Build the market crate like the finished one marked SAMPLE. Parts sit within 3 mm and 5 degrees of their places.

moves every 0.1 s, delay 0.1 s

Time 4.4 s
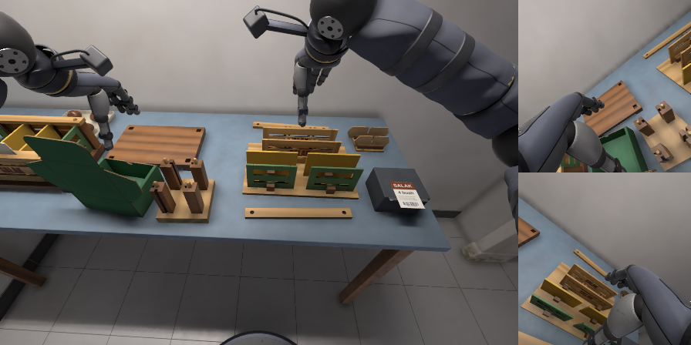C548 R520567358500600500505500600096t515488623i521606624m504606625r487607622l472604602e590549308 L427575349500600500495500400096t515512623i521394624m504394625r487393622l472396602e374571281 E503548

hold
E510500
E535498
E567497
E591496
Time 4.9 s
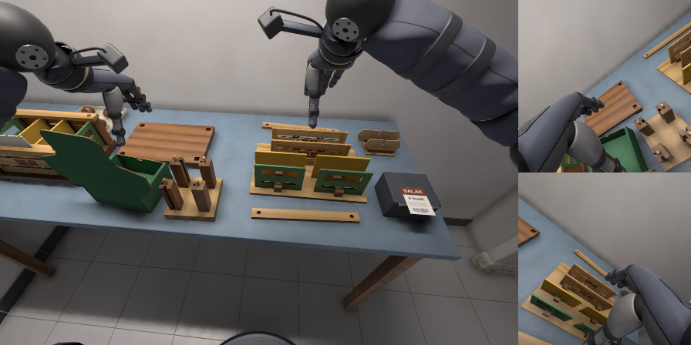C547 R535567354500600500517500598096t515488623i521606624m504606625r487607622l472604602e599549297 L442575357500600500483500401096t515512623i521394624m504394625r487393622l472396602e381571296 E510548

E595495
E577496
hold
hold
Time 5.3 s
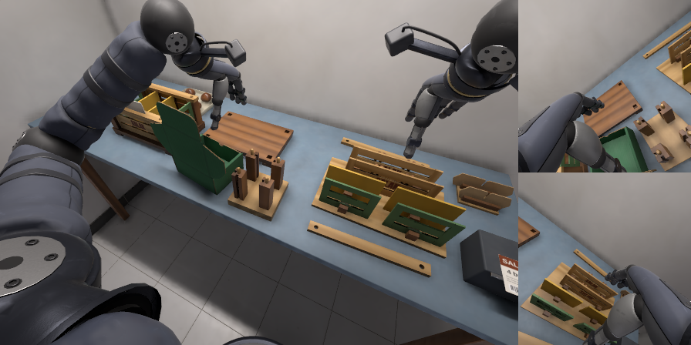C546 R575568334500600500550500587096t515488623i521606624m504606625r487607622l472604602e615550258 L488575369500600500450500413096t515512623i521394624m504394625r487393622l472396602e410571332 E530547

hold
hold
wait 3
E495501
E474504
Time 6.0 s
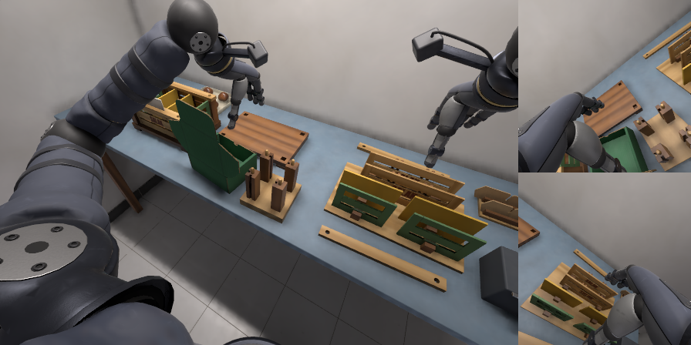C546 R578568332500600500552500585096t515488623i521606624m504606625r487607622l472604602e616550256 L491575369500600500448500415096t515512623i521394624m504394625r487393622l472396602e412571335 E531547

E443508
E413513
E399515
E405514
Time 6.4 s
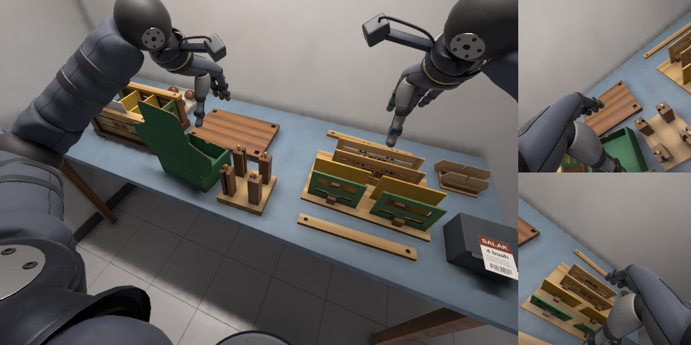C549 R550567349500600500529500596096t515488623i521606624m504606625r487607622l472604602e606549284 L457575363500600500471500404096t515512623i521394624m504394625r487393622l472396602e390571310 E517549

E431510
hold
hold
hold
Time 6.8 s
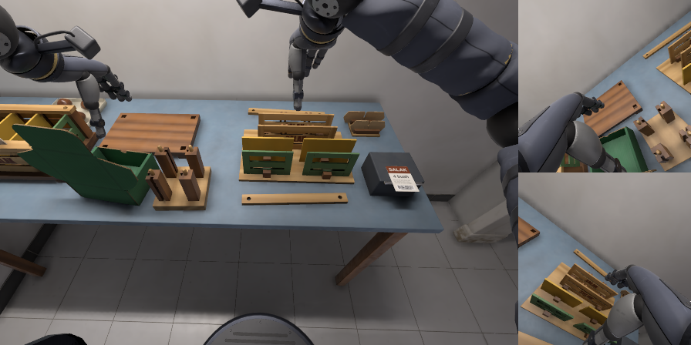C551 R515566359500600500501500600096t515488623i521606624m504606625r487607622l472604602e587548313 L422574346500600500499500400096t515512623i521394624m504394625r487393622l472396602e372570276 E501552

hold
hold
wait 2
R500497500 L500497500
R500490500e500490500 L500490500e500491500
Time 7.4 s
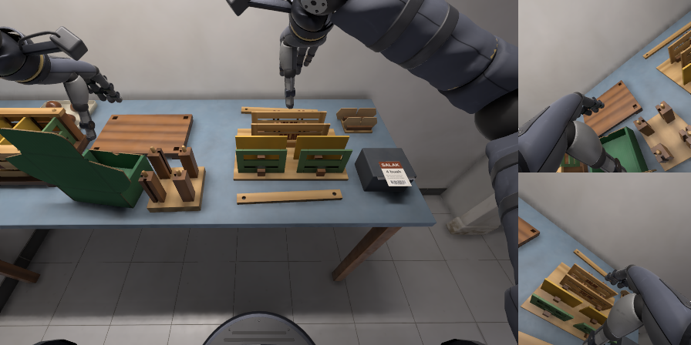C551 R513566359500600500500500600096t515488623i521606624m504606625r487607622l472604602e586548314 L420574346500600500500500400096t515512623i521394624m504394625r487393622l472396602e371570275 E500552

R500482500e500482500 L500482500e500482500
R500478499e500479500 L501478499e500478500
R500480499e500480500 L501480499e500480499
R500485500e501484500 L500485500e499484499
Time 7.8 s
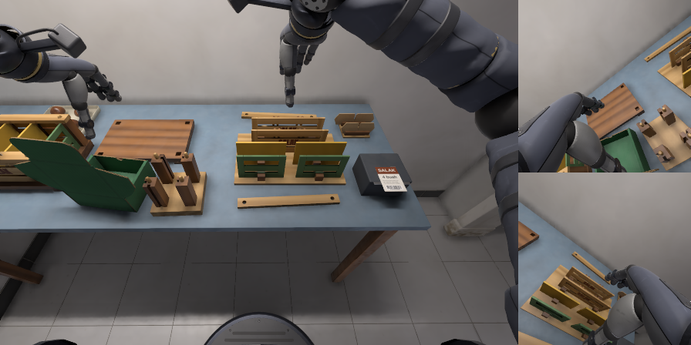C551 R513566359500600500500500600096t515488623i521606624m504606625r487607622l472604602e585548314 L420573346500600500500500400096t515512623i521394624m504394625r487393622l472396602e371570276 E500552

Le499492498
hold
hold
hold
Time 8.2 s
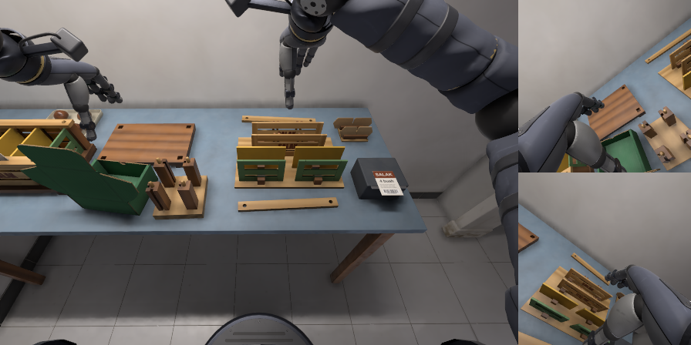C551 R513567359500600500500500600096t515488623i521606624m504606625r487607622l472604602e586548314 L420574346500600500500500400096t515512623i521394624m504394625r487393622l472396602e371570275 E500552

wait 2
R500500499
R499501498499500501500
R498502497498501502500
R497503496496502504500e500500500
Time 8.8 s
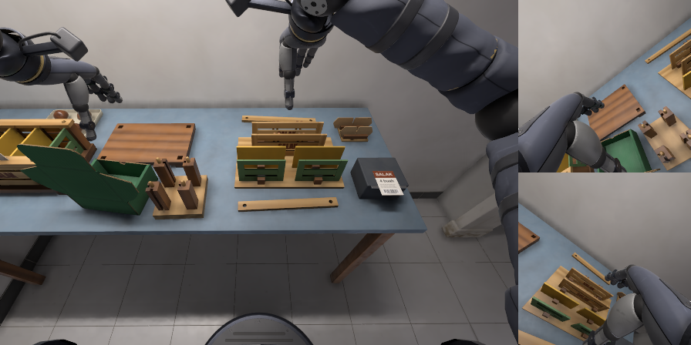C551 R513567359499600499500501600096t515488623i521606624m504606625r487607622l472604602e586548314 L420574346500600500500500400096t515512623i521394624m504394625r487393622l472396602e371570275 E500552

R496505494495502505500e502498499
R496506492494502506500e504497498
R495506490493503507500e504497498
R494506489492504508500e504497498
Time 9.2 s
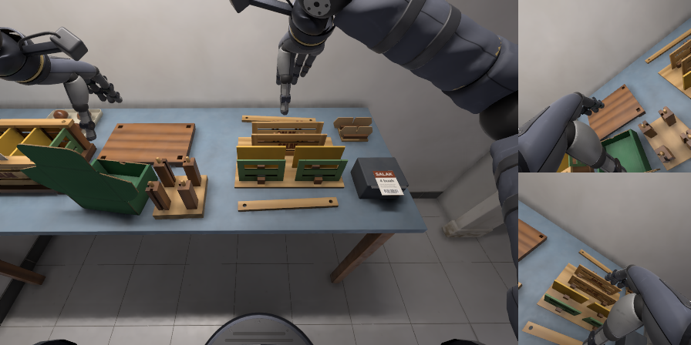C551 R510569355490599490503511599096t515488623i521606624m504606625r487607622l472604602e587547313 L420574346500600500500500400096t515512623i521394624m504394625r487393622l472396602e371570275 E500552

R493507487490505508500e504497498
R492507485488506509500e504497498
R492506483486508510500e504498498
R492506481485509511500e506498497
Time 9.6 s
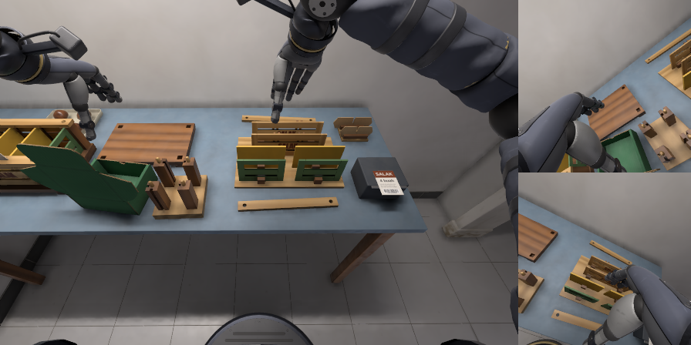C551 R506572348475593475510529595096t515488623i521606624m504606625r487607622l472604602e589546312 L420574346500600500500500400096t515512623i521394624m504394625r487393622l472396602e371570275 E500552

R491506480484510511500e506498497
R491504479482511511500e508496496
R491502477479513511500e507495496
R491499476477515511500e507496496
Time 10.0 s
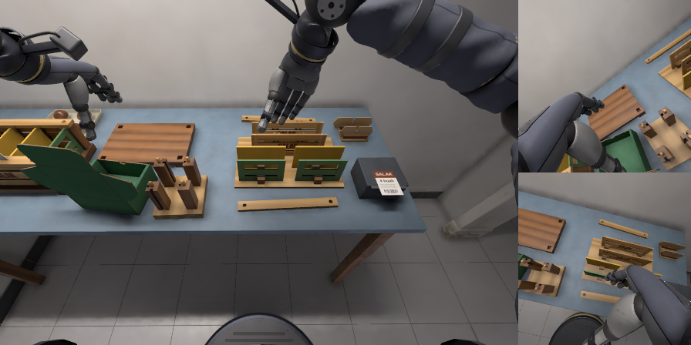C551 R501573338454578457518555581096t515488623i521606624m504606625r487607622l472604602e592545311 L420574346500600500500500400096t515512623i521394624m504394625r487393622l472396602e371570275 E500552

R491497476476516511500e507498496
R491495476474518510500e508495495
R491493477471519509500e508495495
R491489478469520509500e508497495
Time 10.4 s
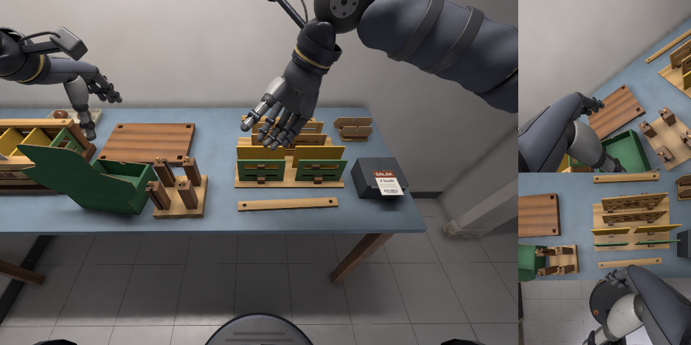C551 R496570327431550448526585547096t515488623i521606624m504606625r487607622l472604602e596543309 L420574346500600500500500400096t515512623i521394624m504394625r487393622l472396602e371570275 E500552

R492485479467522507500e509496494
R493483482465523506500e510495493
R494480485463523505500e510496493
R495478488460523503500e510497493
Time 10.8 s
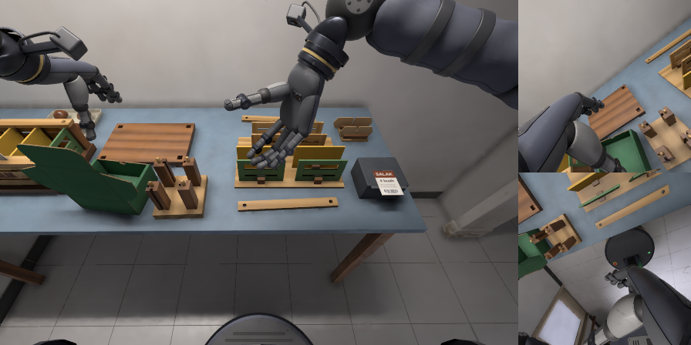C551 R492562320411517458523597489096t515488623i521606624m504606625r487607622l472604602e600541306 L420574346500600500500500400096t515512623i521394624m504394625r487393622l472396602e371570275 E500552

R496476491458523502500e509496493
R497474495456523501500e509497493
R498473499454522500500e509498493
R501472504451520499500e510498492
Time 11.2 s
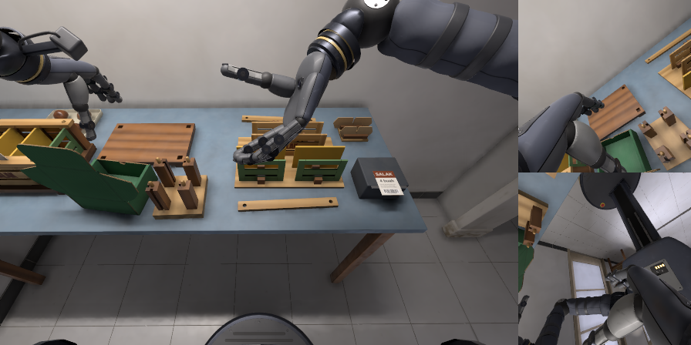C551 R490550318401497488507567426096t515488623i521606624m504606625r487607622l472604602e604540303 L420574346500600500500500400096t515512623i521394624m504394625r487393622l472396602e371570275 E500552

R503472509449519499500e509497492
R504472514448518499500e510497491
R506473517446516500500e510497491
R508473522445515501500e510498491
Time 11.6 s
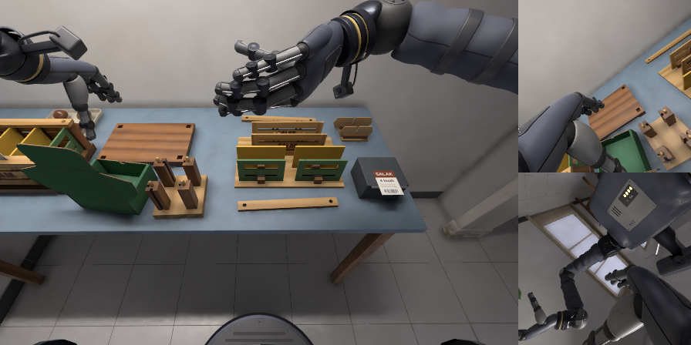C551 R492538325402502517483495402096t515488623i521606624m504606625r487607622l472604602e608538299 L420574346500600500500500400096t515512623i521394624m504394625r487393622l472396602e371570275 E500552

R508474528444515501500e509497491
R509475536443516502500e508495491
R508477544443518503500e507492491
R507483548446521503500e505490492
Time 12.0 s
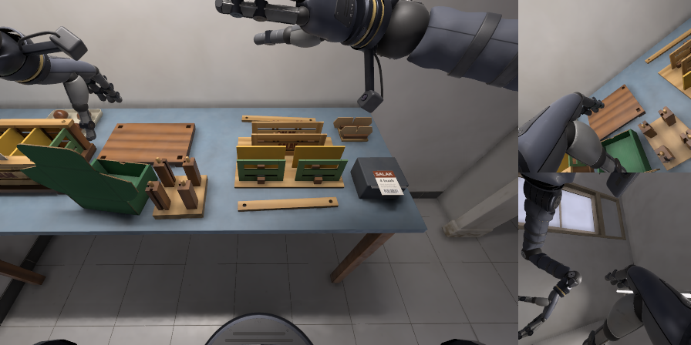C551 R496528341407522531464424446096t515488623i521606624m504606625r487607622l472604602e611535295 L420574346500600500500500400096t515512623i521394624m504394625r487393622l472396602e371570275 E500552

R505489547454522501500
R504495542463522498500
R504499536470522496500
R506502530474521495500
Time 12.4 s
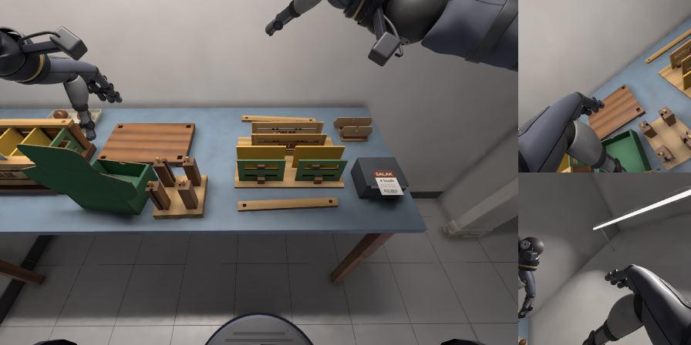C551 R498526360420545539456411511096t515488623i521606624m504606625r487607622l472604602e611529293 L420574346500600500500500400096t515512623i521394624m504394625r487393622l472396602e371570275 E500552

R508504525477521494500
R510505521479521493500
R512506517480520493500
R515507513480520493500
